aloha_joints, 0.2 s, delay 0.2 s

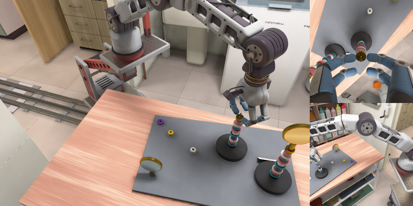R joints 4 54 48 1 78 -164, 1015 -50 1035, 1 1 -100, -94 34 0, 22, tips 18 -18 131, 18 19 130, -18 19 130, -18 -19 130. Torso joints 430. Base. Camera 1229 -546 1607, -57 41 -71, 64 76 -7
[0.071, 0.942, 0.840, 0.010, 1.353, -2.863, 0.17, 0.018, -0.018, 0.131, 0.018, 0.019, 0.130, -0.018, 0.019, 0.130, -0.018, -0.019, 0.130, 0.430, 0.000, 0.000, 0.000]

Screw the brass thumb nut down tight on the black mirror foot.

[0.070, 0.940, 0.844, 0.007, 1.353, -2.942, 0.03, 0.018, -0.015, 0.129, 0.018, 0.013, 0.128, -0.018, 0.012, 0.128, -0.018, -0.012, 0.128, 0.429, 0.000, 0.000, 0.000]
